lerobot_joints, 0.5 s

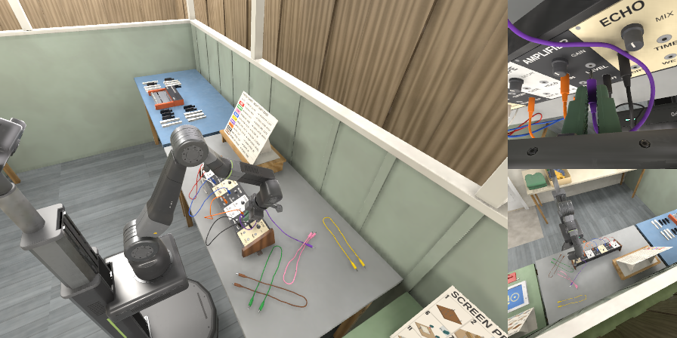R joints 5 39 83 19 80 -167, 487 -26 120, -30 36 -88, -46 -87 -19, 9. Torso joints 461. Base. Camera 164 -660 1012, 37 66 -65, 88 -47 2
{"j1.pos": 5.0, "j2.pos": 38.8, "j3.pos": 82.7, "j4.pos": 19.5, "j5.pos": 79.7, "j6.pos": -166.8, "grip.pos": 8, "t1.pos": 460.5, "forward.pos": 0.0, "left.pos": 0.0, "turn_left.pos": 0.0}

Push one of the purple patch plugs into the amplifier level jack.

{"j1.pos": 4.9, "j2.pos": 40.5, "j3.pos": 82.3, "j4.pos": 19.6, "j5.pos": 78.5, "j6.pos": -167.1, "grip.pos": 0, "t1.pos": 460.5, "forward.pos": 0.1, "left.pos": 0.1, "turn_left.pos": 0.0}
